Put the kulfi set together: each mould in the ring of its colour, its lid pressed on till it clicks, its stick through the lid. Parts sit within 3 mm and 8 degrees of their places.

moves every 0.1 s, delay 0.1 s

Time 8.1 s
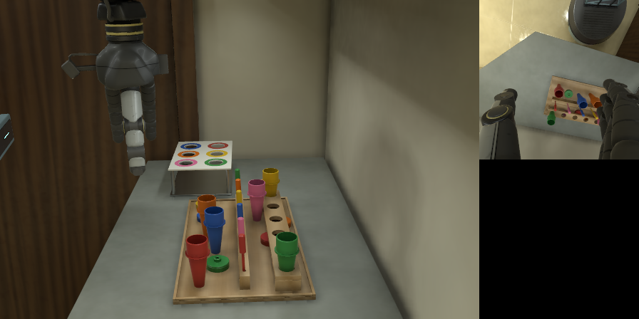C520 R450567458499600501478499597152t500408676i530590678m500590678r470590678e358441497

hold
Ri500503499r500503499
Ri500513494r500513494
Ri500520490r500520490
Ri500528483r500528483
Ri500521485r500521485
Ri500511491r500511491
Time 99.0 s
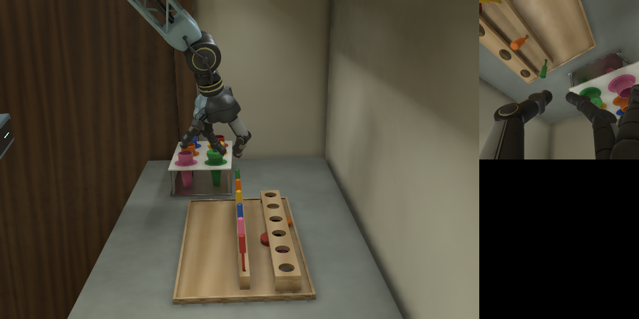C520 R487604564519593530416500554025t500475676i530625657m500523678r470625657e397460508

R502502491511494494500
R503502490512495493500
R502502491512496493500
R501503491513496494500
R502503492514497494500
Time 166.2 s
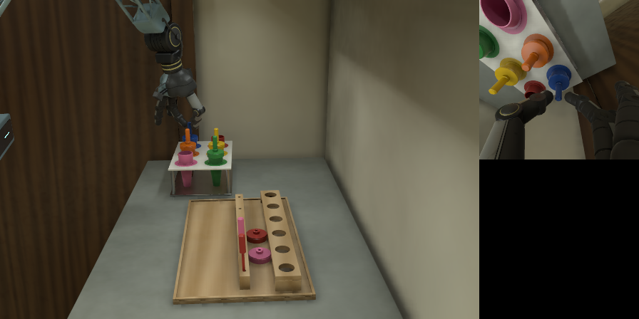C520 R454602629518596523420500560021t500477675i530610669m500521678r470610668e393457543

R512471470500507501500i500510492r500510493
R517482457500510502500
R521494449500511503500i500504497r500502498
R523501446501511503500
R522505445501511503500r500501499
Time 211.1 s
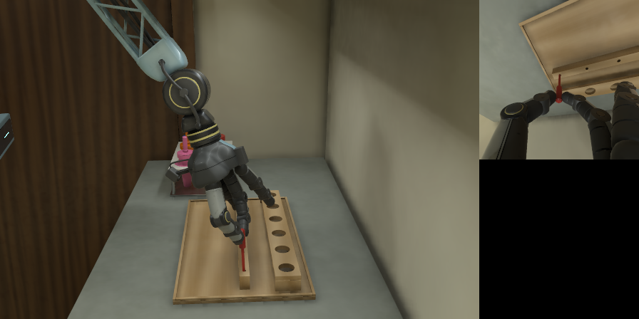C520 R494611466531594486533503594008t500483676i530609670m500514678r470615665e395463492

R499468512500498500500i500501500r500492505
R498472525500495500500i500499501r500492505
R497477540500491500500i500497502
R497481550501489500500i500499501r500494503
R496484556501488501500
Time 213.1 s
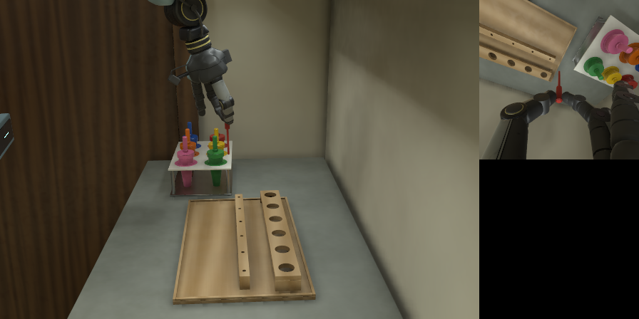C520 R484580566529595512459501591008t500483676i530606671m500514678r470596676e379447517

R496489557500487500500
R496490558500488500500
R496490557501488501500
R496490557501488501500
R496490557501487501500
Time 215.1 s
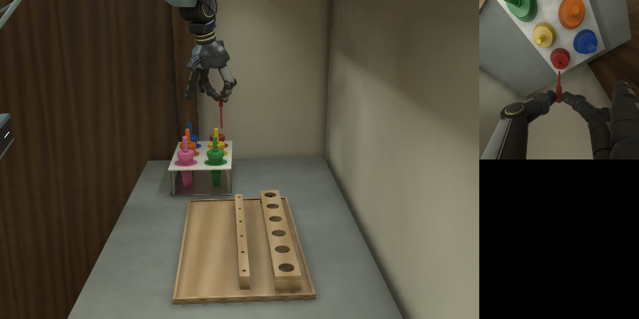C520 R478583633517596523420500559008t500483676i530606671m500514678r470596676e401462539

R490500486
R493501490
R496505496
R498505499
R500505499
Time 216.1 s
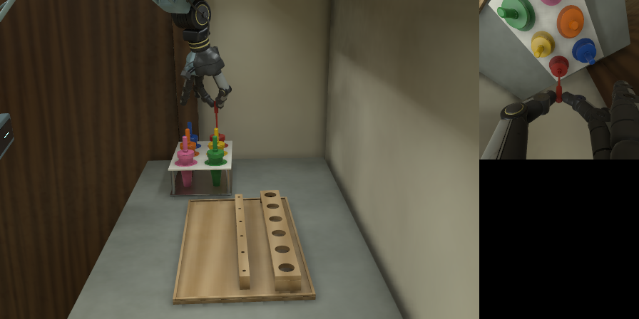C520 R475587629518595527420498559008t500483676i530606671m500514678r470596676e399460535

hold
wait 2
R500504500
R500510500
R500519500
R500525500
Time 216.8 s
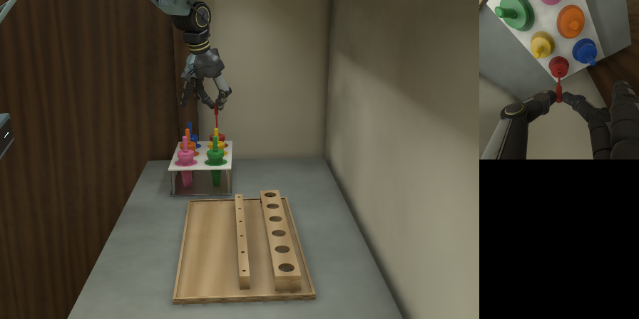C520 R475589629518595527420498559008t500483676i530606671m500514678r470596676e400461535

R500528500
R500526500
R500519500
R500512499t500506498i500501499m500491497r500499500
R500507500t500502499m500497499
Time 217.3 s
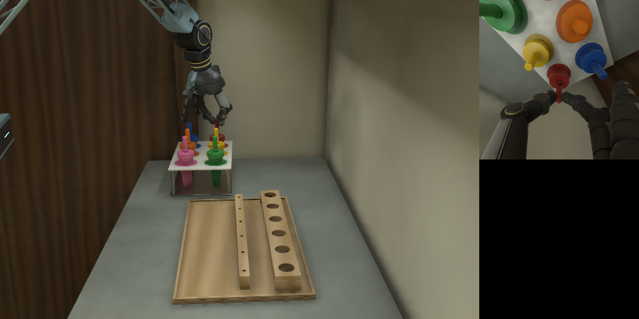C520 R475601629518595526420498560008t500483676i530606671m500514678r470596676e405466538

Rt500499500i500501500m500501500r500501500
R499501500r500501500
Rt500499500
Rt500499500m500501500
Rt500497500i500499501m500503500
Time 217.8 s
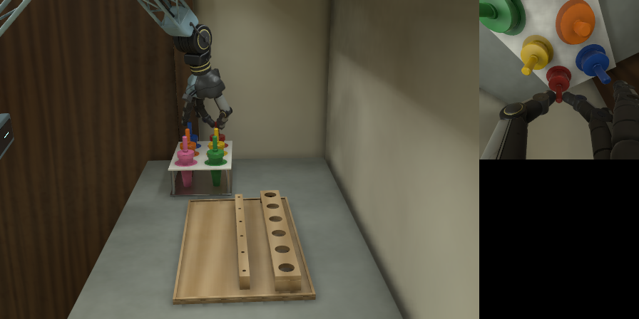C520 R475603629518595527420498559011t500482676i530605672m500516678r470596676e406466539

Rt500494500i500506496m500505500r500509495
Rt500496500i500512491r500516491
Ri500508494r500517490
Ri500513489r500516489
R500495500i500512490r500512491
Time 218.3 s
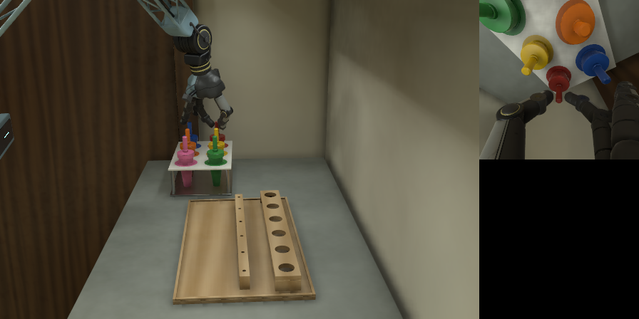C520 R475603629518595527420498559020t500477676i530611668m500521678r470610668e406466539

R500488500r500510492
R494480495500502500500
R485476488500503500500i500507494r500503497
R473476479500506500500i500503497
R463479471501508500500i500505496
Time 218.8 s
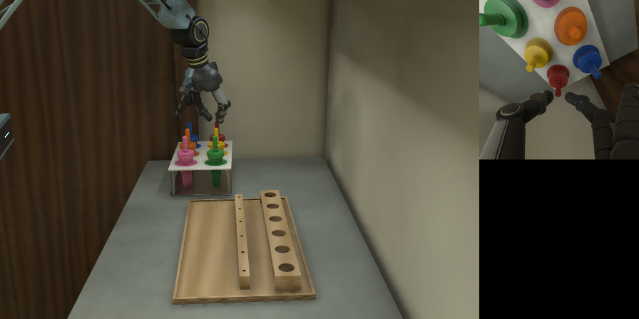C520 R472596627519595526421499561021t500477676i530620662m500521678r470624658e401461536

R457484466500510499500i500504496r500504497
R455487464500510499500i500505496
R455489465500510500500i500505496r500503497
R455491464500510500500r500501499
R455491464499510500500t500496500i500501499m500504500
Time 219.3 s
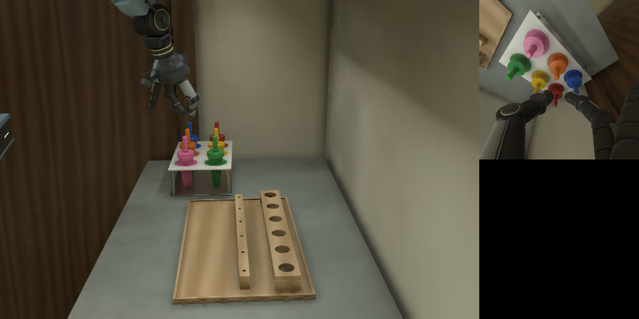C520 R451588610525594524432499574021t500477676i530624658m500521678r470625657e375445532

R454492465499510500500t500492500i500501499m500507500
R456493466500510500500t500490500m500510500
R459496467500509501500t500488500m500511500
R467499474499507501500t500488500m500512500
R478503483499505501500t500488500m500512500
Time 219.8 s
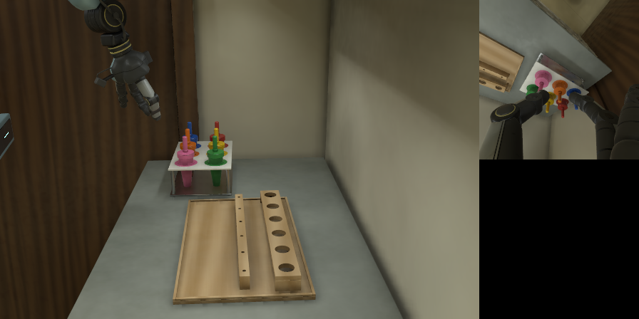C520 R429584591530594519446500584040t500468676i530623658m500531678r470625657e347435530

R490504492t500488500m500512500
R497502497t500488500m500511500
Rt500487500m500511500
Rt500487500m500511500
R500500500t500487500m500512500
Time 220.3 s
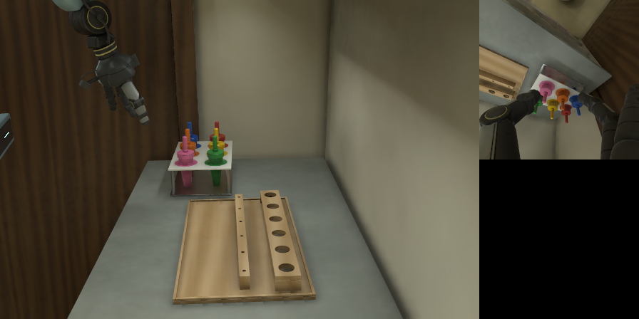C520 R423585586530594517450500587074t500451676i530623658m500548678r470625657e340433531

Rm500509500
hold
hold
hold
hold
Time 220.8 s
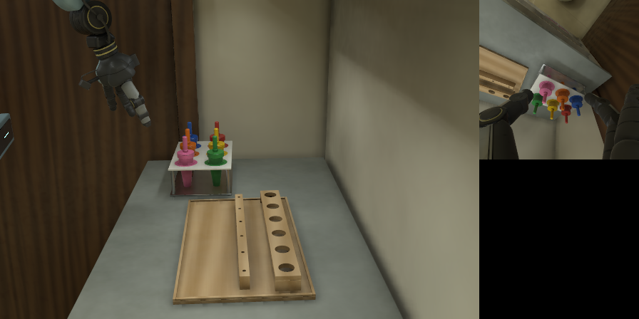C520 R423585586530594517450500587098t500438676i530623658m500560678r470625657e340433531

hold
hold
hold
hold
hold
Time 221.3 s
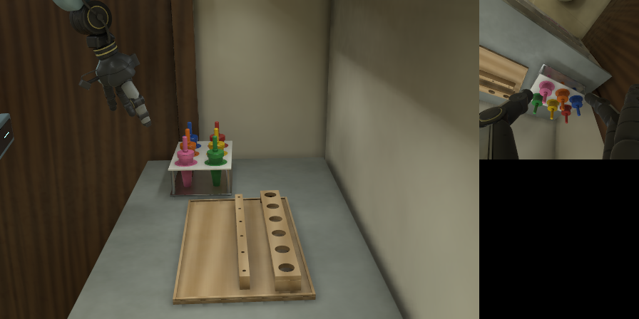C520 R423585586530594517450500587099t500438676i530623658m500560678r470625657e340433531

done
